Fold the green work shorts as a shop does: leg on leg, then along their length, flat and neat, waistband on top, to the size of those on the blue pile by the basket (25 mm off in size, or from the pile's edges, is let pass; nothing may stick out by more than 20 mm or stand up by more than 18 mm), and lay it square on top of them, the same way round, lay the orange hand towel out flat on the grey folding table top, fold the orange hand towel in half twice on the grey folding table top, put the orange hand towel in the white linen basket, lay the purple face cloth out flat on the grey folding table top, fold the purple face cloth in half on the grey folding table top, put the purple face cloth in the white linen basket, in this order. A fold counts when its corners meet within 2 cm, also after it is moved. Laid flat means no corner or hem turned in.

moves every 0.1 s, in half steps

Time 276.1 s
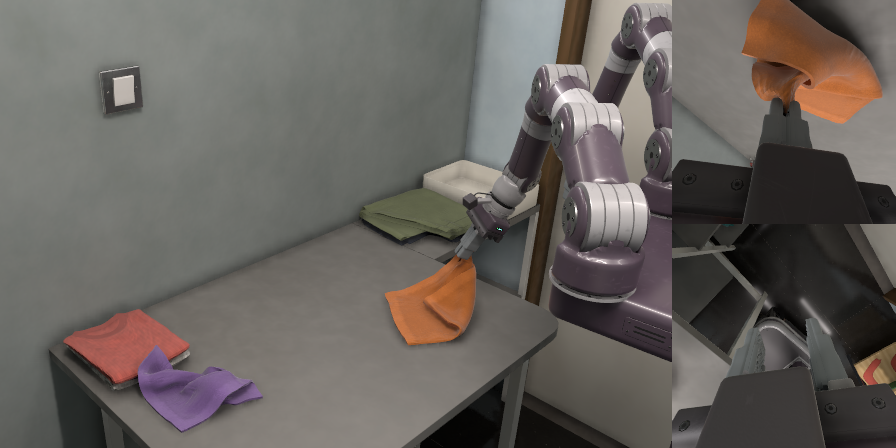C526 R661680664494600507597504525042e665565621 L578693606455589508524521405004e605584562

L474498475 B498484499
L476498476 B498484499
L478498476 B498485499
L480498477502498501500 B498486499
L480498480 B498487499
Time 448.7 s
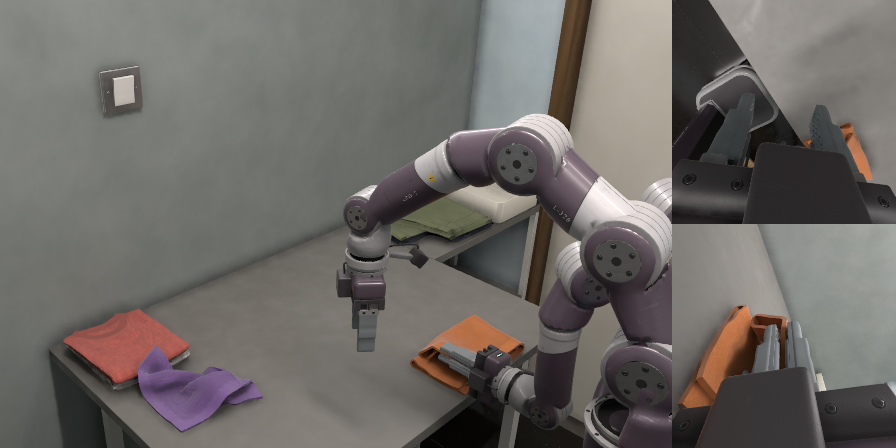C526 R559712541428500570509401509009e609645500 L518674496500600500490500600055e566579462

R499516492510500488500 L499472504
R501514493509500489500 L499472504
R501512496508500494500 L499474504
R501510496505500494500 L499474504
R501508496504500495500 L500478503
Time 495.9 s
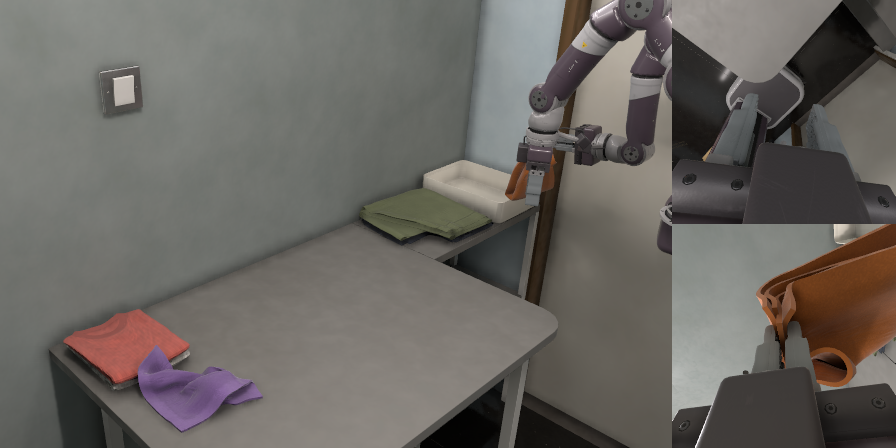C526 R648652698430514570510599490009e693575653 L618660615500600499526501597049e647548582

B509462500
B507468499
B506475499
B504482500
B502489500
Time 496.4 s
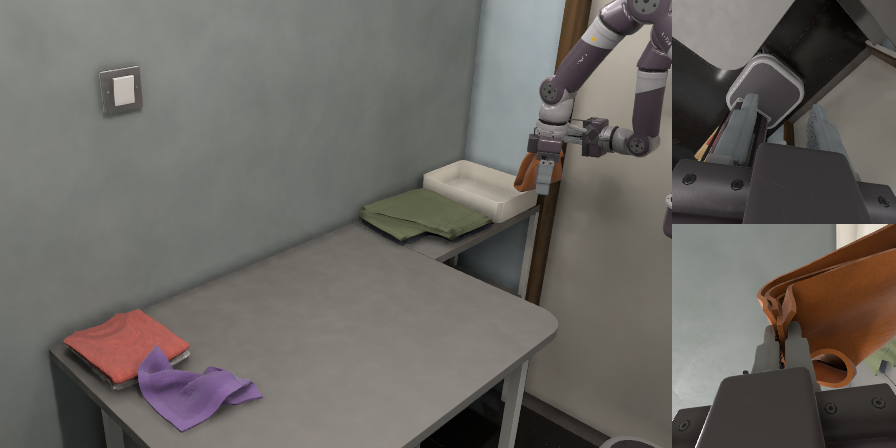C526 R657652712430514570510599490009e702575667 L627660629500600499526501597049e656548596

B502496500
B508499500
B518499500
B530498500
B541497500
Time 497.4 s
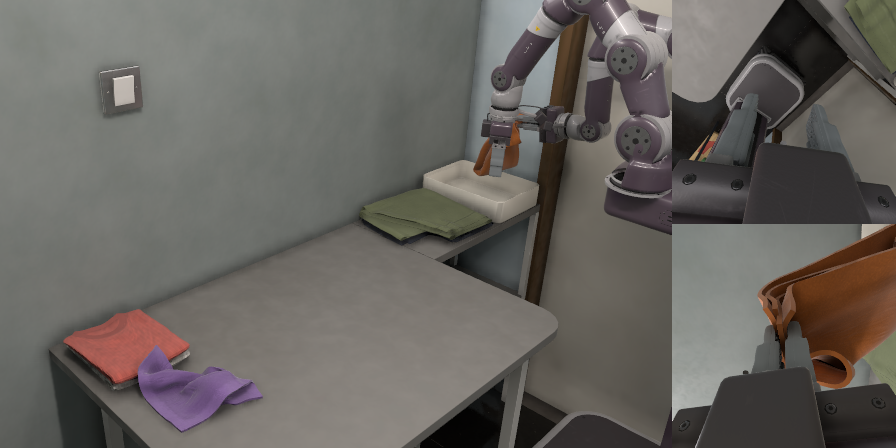C526 R633652740430514570510599490009e679575696 L603661657500600500526500597049e633548625

B552496500
B545496500
B536497500
B525498500
B513499500
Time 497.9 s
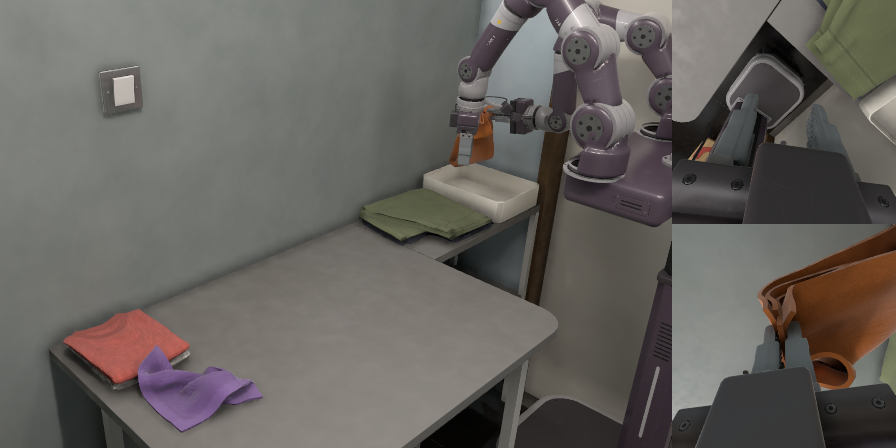C526 R619652758430515570510599490009e664575712 L589661675500600499526501597049e619548642

hold
hold
hold
hold
hold
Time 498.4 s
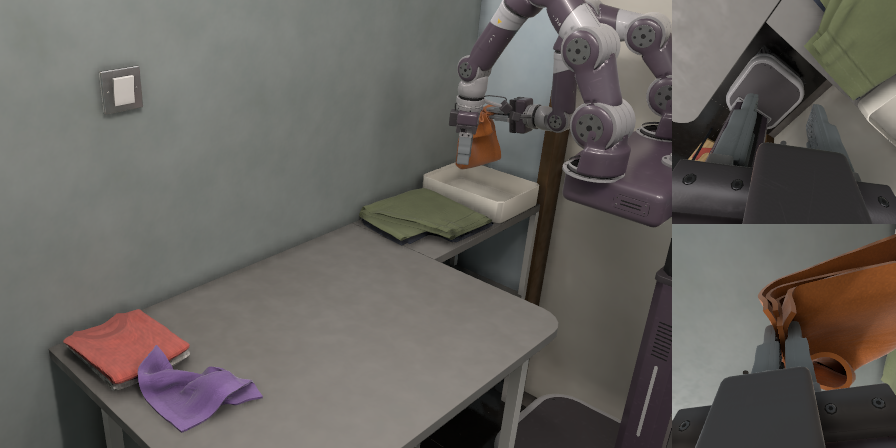C526 R619652757430514570510599490009e664575713 L589660674500600500526500597049e618548643

hold
hold
hold
hold
hold
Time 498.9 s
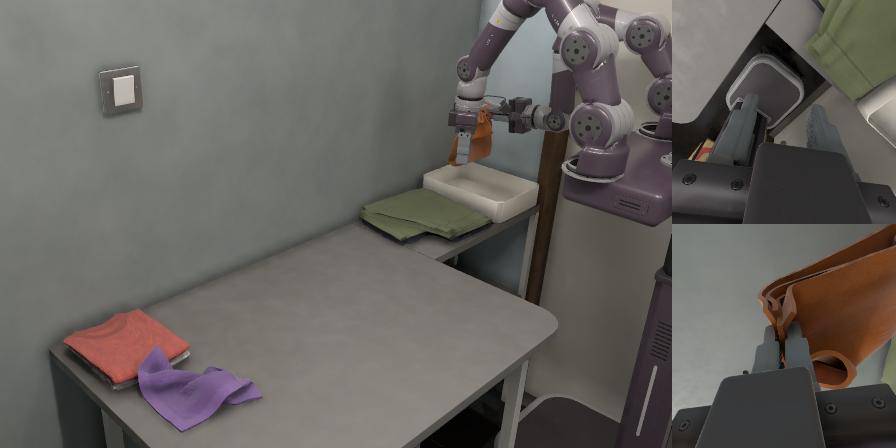C526 R619652758430514570510599490009e664575713 L589660675500600500526500597049e618548643

hold
hold
hold
hold
hold
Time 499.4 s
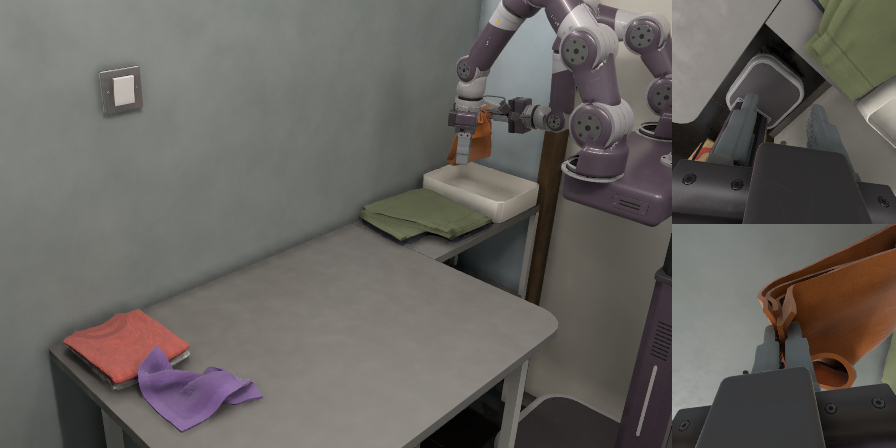C526 R619652758430514570510599490009e664575713 L588660675500600500526500597049e618548643

hold
hold
hold
hold
hold
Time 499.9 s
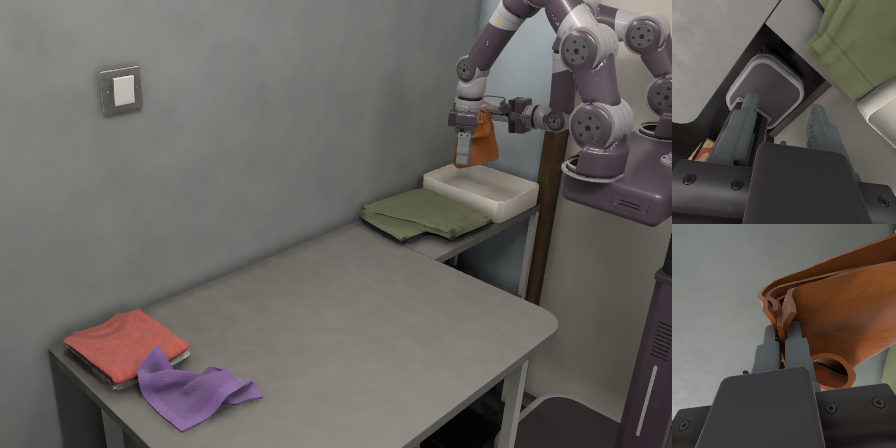C526 R619652758430514570510599490009e664575713 L588660675500600500526500597049e618548643

hold
hold
hold
hold
hold
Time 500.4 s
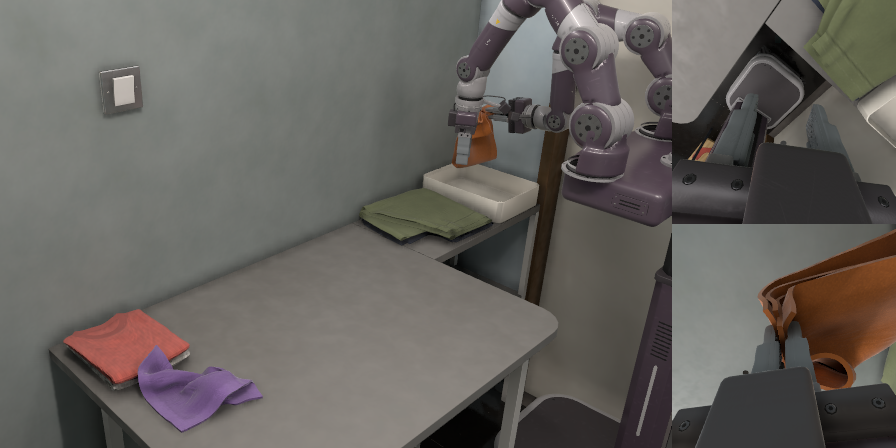C526 R619652758430514570510599490009e664575713 L588660675500600500526500597049e618548643

hold
hold
hold
hold
hold
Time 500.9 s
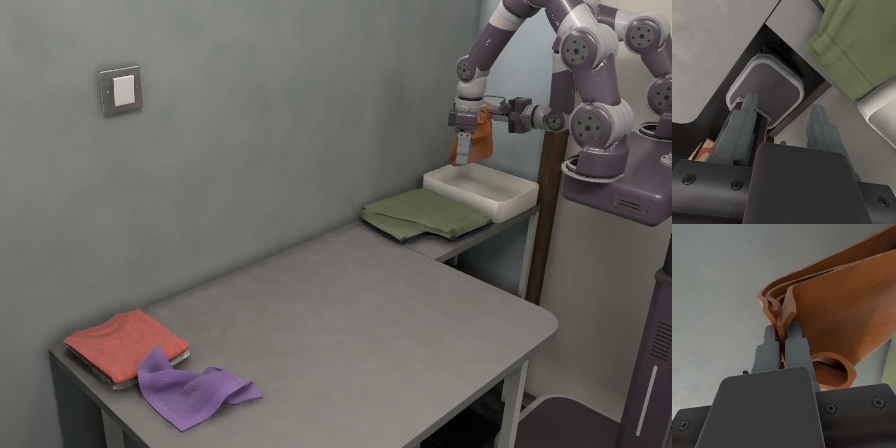C526 R619652758430514570510599490009e664575713 L588660675500600500526500597049e618548643

hold
hold
hold
hold
hold
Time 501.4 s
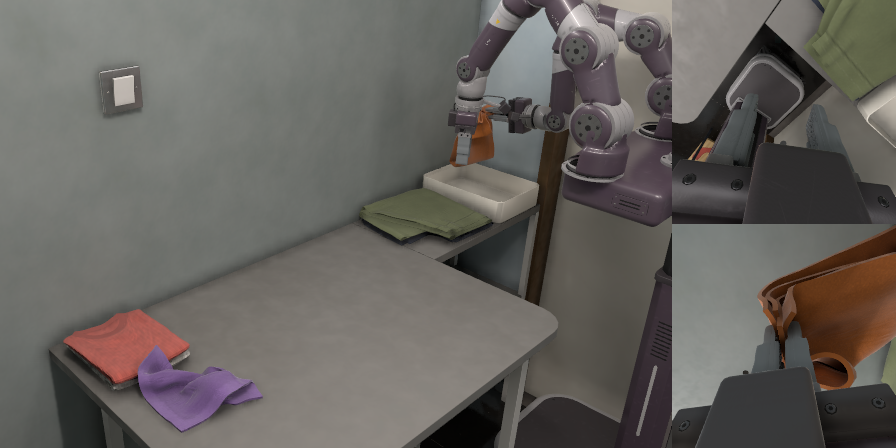C526 R619652758430514570510599490009e664575713 L588660675500600500526500597049e618548643

hold
hold
hold
hold
hold
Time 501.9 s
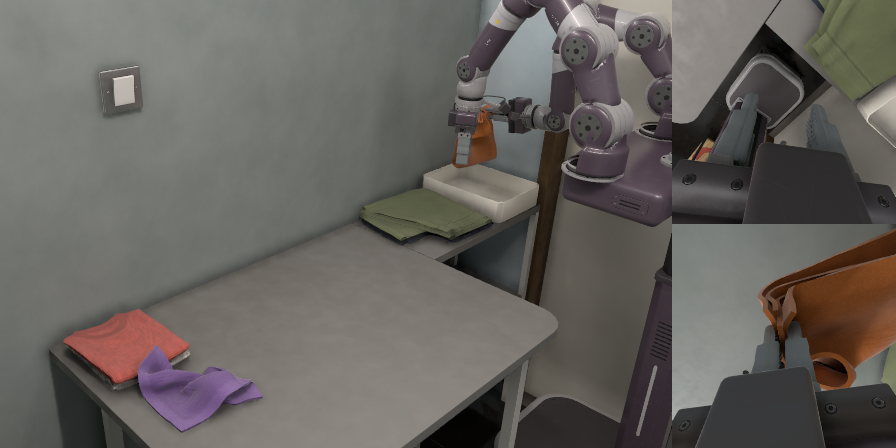C526 R619652758430514570510599490009e664575713 L588660675500600500526500597049e618548643

hold
hold
hold
hold
hold
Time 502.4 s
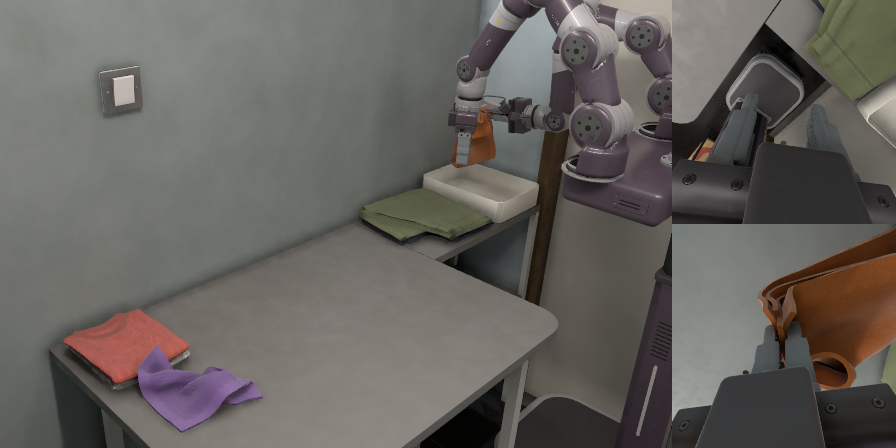C526 R619652758430514570510599490009e664575713 L588660675500600500526500597049e618548643

hold
hold
hold
hold
hold
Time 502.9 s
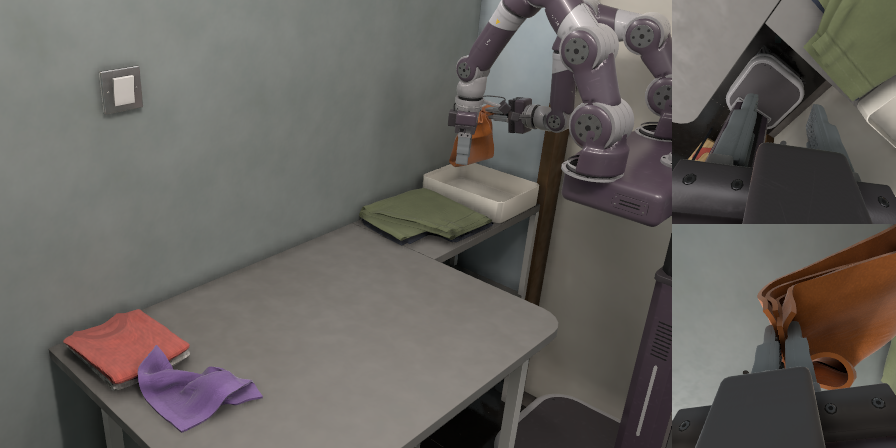C526 R619652758430514570510599490009e664575713 L588660675500600500526500597049e618548643

R500504506501500498500
R499512510505500497500
R497522516508498497500
R495528522511498496500
R495534527515498495500
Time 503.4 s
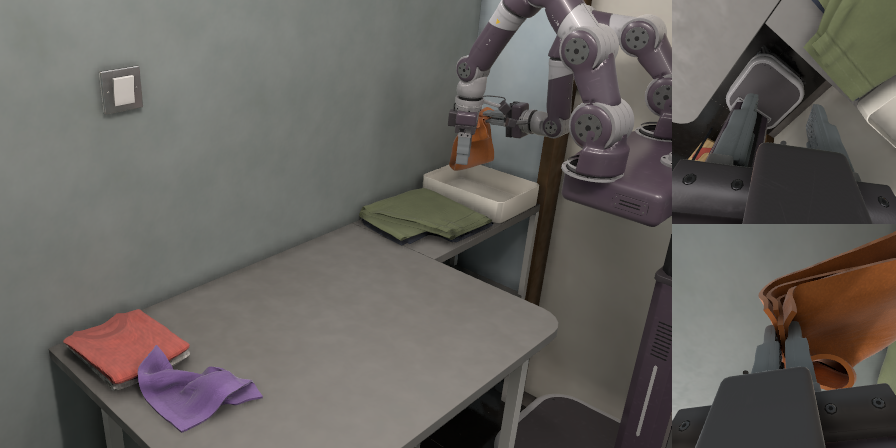C526 R617656762430511571512599496009e662582717 L588660675500600500526500597049e618548643

R496536529518498494500
R495538530518500494500
R495538530517500493500
R495534527515498495500
R496530523515498495500
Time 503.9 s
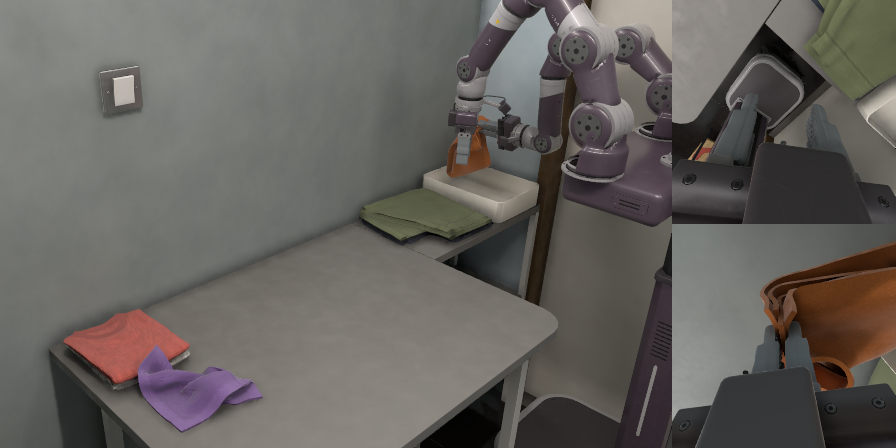C526 R615667770430504571516598511009e661597724 L588660675500600500526500597049e618548643

R497522519512498495500
R500514513508500497500
R500506506
R500502500503500500500
hold
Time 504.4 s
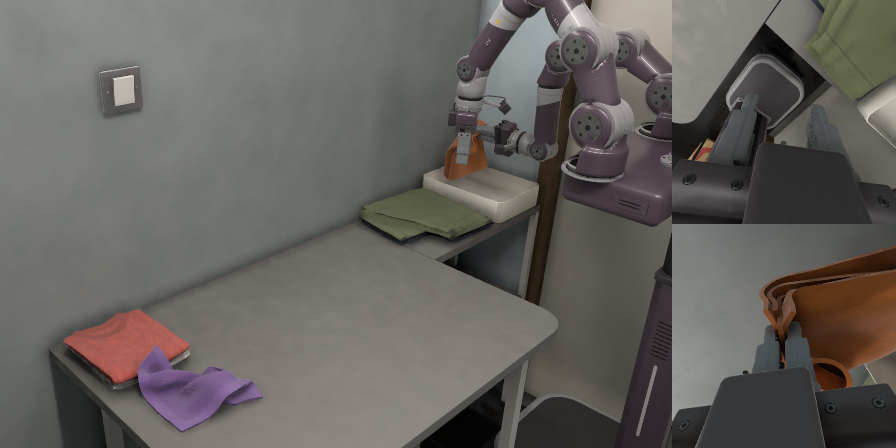C526 R615671773429501571518597517009e661602727 L588660675500600500526500597049e618548643

hold
R503496497504500498500
hold
hold
hold
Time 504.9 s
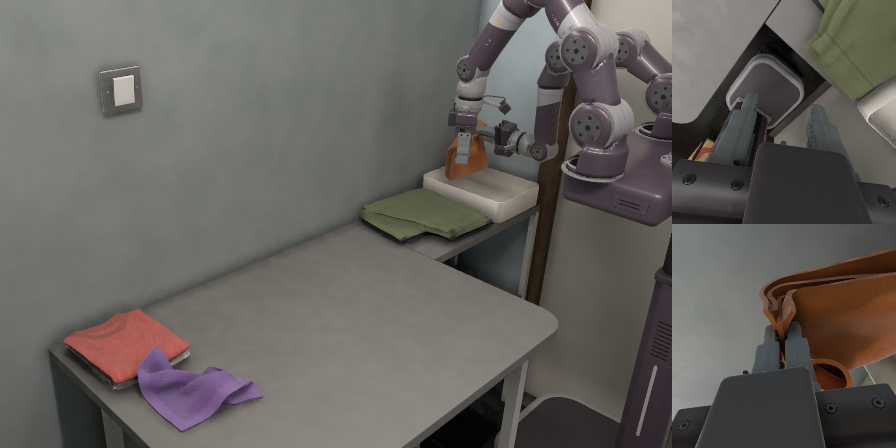C526 R615671773429500571519597518009e661603727 L588660675500600500526500597049e618548643

hold
hold
hold
hold
hold
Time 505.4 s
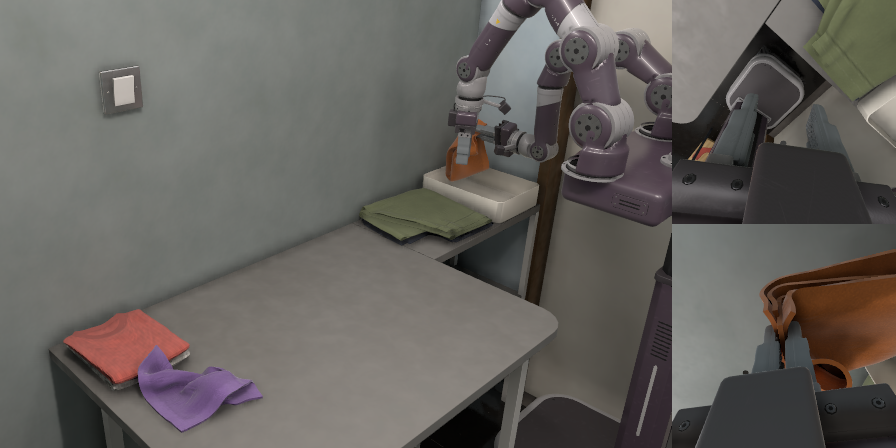C526 R615671773429500571518597518009e661603727 L588660675500600500526500597049e618548643

hold
hold
hold
R497500500502498501500
R493504505502496501500
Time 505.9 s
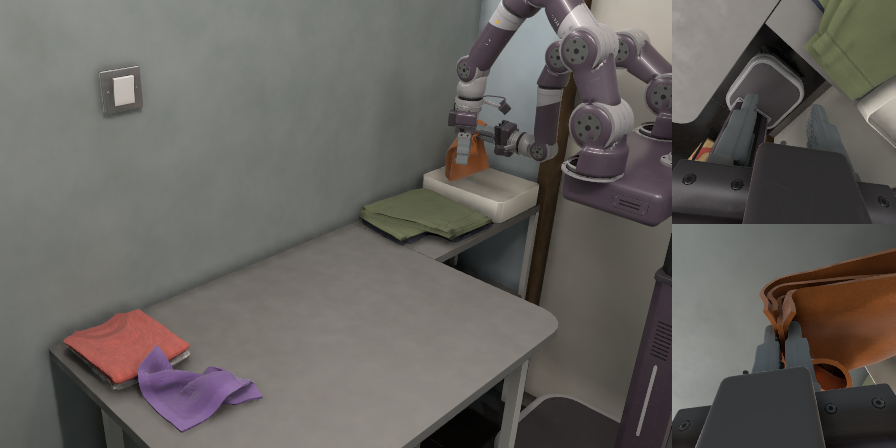C526 R614671773429500571518597518009e661603727 L588660675500600500526500597049e618548643

R492508509500494500500
R490512512500492500500
R488516514500492500500
R487518515499492502500
R486518517497492503500
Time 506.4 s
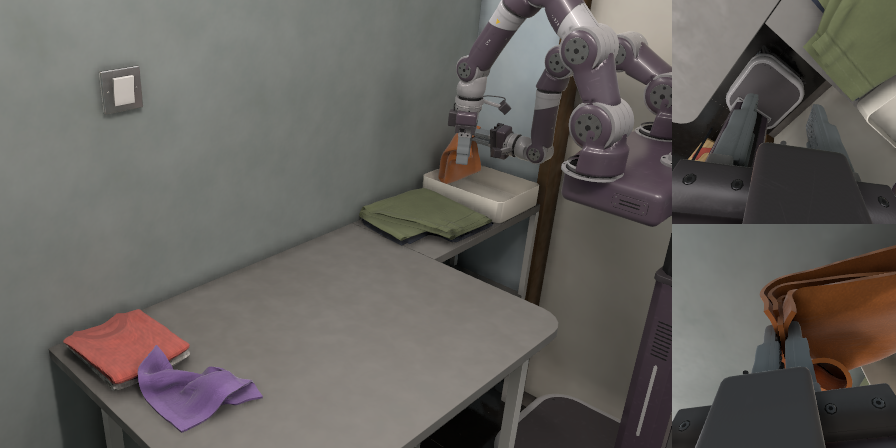C526 R611675777425500566516597518009e663607730 L588660675500600500526500597049e618548643

R487518515497494503500
R487518515497494503500
R487516515496494505500
R490516515496494505500
R491514513496494505500
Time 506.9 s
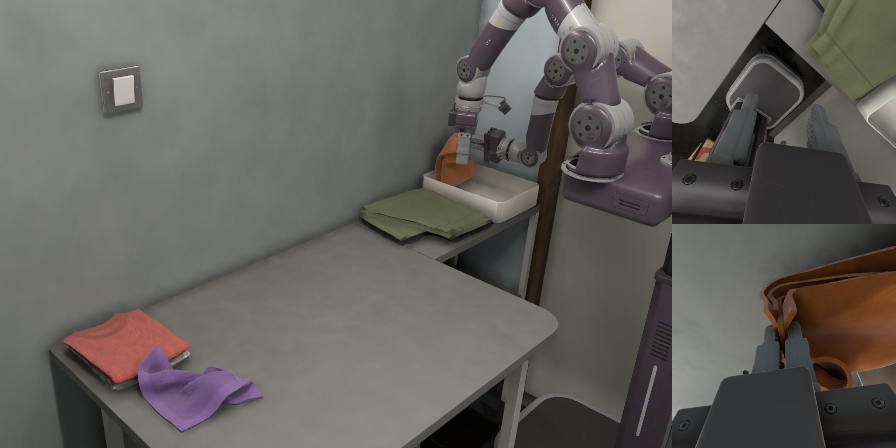C526 R607680782421500562512598515009e664614733 L588660675500600500526500597049e618548643

R494510510496496505500
R495506506497498503500
R499502502
hold
hold
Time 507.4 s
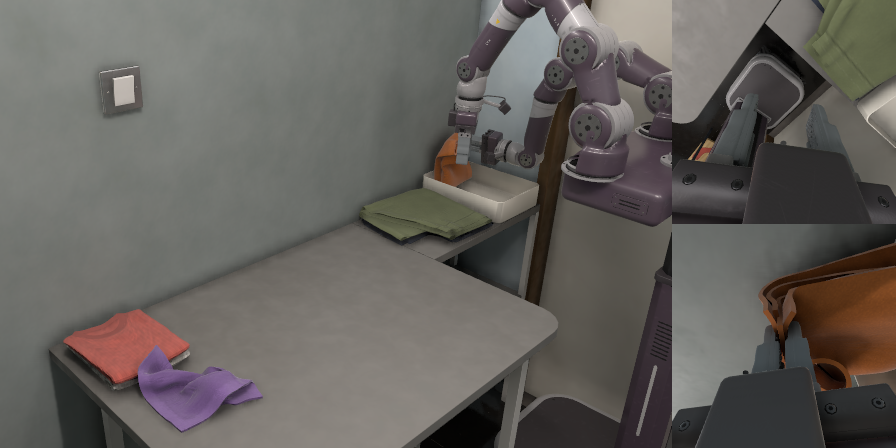C526 R606682784420500560510599513009e665616734 L588660675500600500526500597049e618548643

R501498498500500503500
hold
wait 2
R501498498499500502500
R501502498497500503500
R501508498496500505500
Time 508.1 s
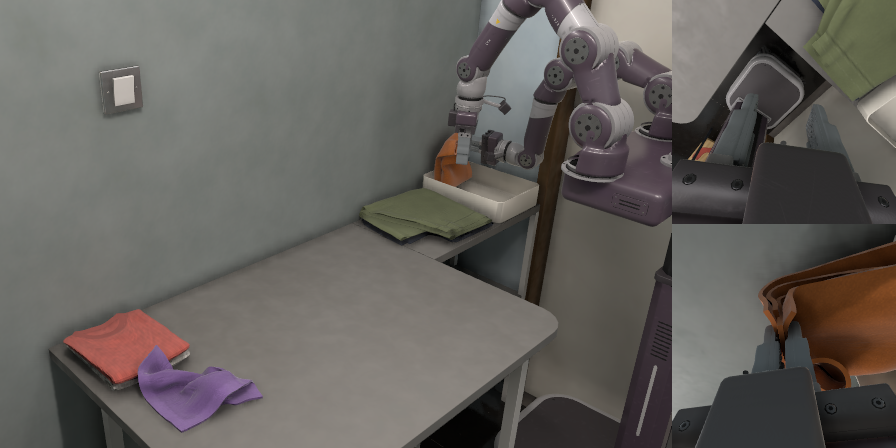C526 R606683784420500560509599512009e665617734 L588660675500600500526500597049e618548643

R504514498495502506500
R507520498492502509500
R508520497492502509500
R510522495491504508500
R510518495492504506500
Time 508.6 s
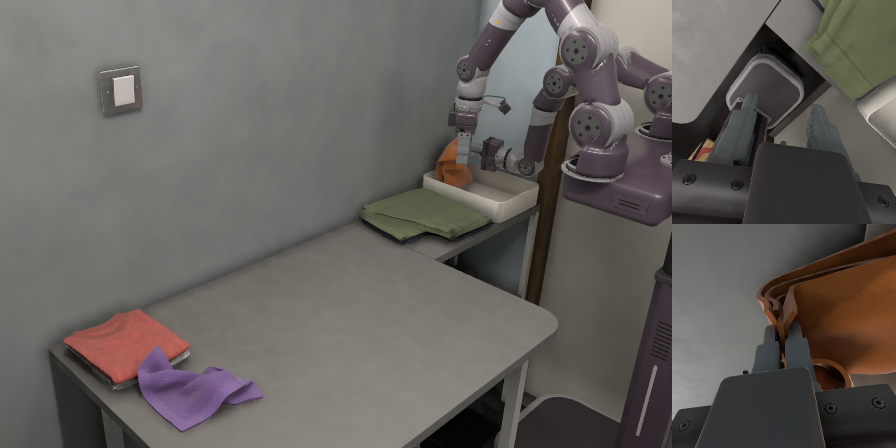C526 R607688784421499562503600505009e665623734 L588660675500600500526500597049e618548643

R512514495493504502500
R515510492493504499500
R518508489491504495500
R520506486490504494500
R523506483488504492500
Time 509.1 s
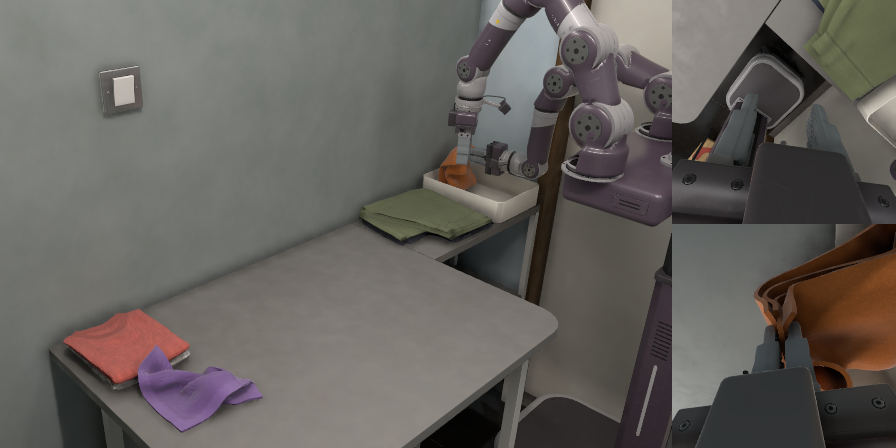C526 R611692782424505565506600498009e665621733 L588660675500600500526500597049e618548643

R523506483487504491500
R523506483487504491500
R523506483487504491500
R522506484488504490500
R522506487488504490500
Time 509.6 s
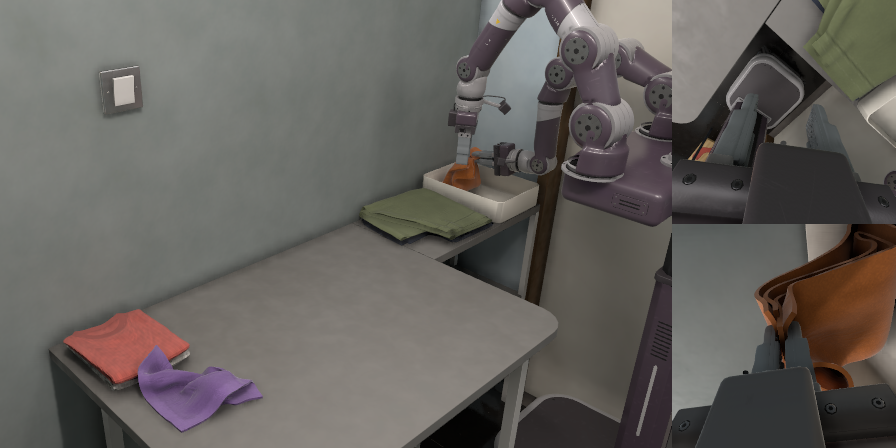C526 R617694777427519566514598487009e665615733 L588660675500600500526500597049e618548643

R522508487488502490500
R519508487489502491500
R519508487489502488500
R519506487489502488500
R515506489491502489500
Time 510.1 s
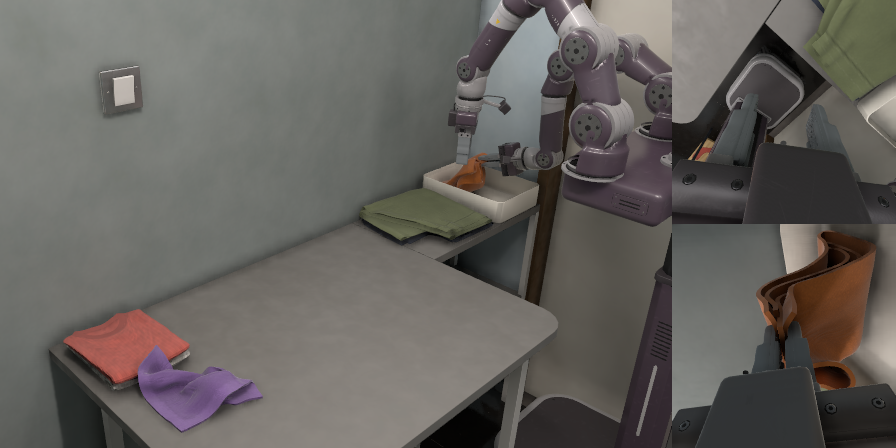C526 R622696774431532565522595478009e666609733 L588660675500600500526500597049e618548643

R512504492494502492500
R508502494494502495500
R505500497495500496500
hold
hold
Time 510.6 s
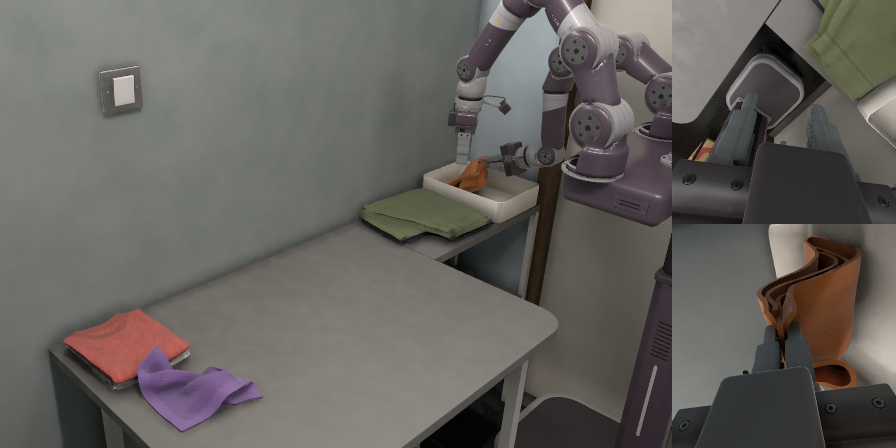C526 R624697773433537564526593474009e666607733 L588660675500600500526500597049e618548643

hold
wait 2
R504500495497502497500
R507502492494502495500
R509506492490502494500
R512508492487504491500
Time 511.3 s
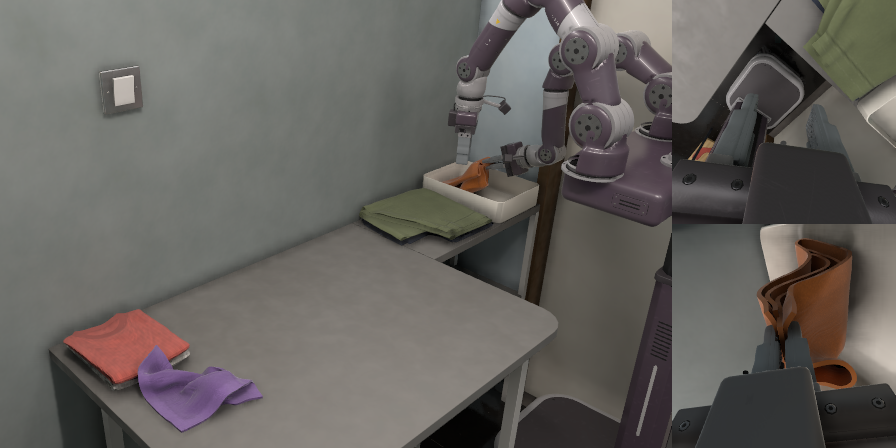C526 R625699772435542563529591469009e666606732 L588660675500600500526500597049e618548643

R513508490485504490500
R515510489484504488500
R515510489484506488500
R515510489484506488500
R515512489484504488500
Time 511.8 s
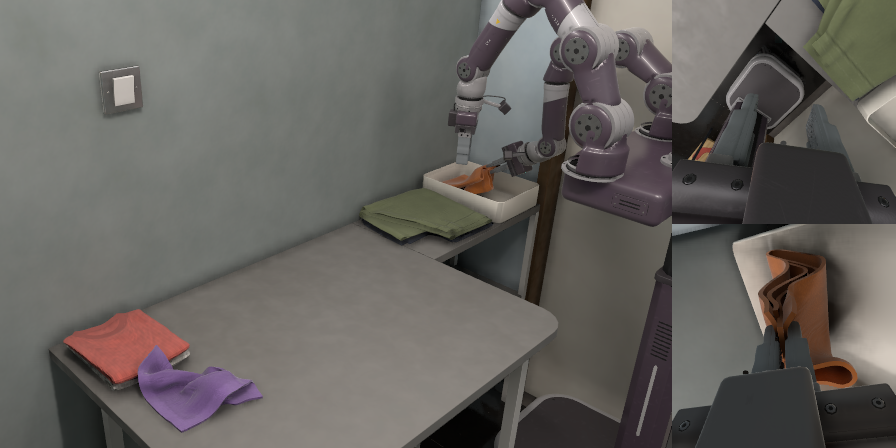C526 R629702770443557559536582456009e666600732 L588660675500600500526500597049e618548643

R515512489484502488500
R515512489484502488500
R513512490484502488500
R512512489485502487500
R512512489485500487500
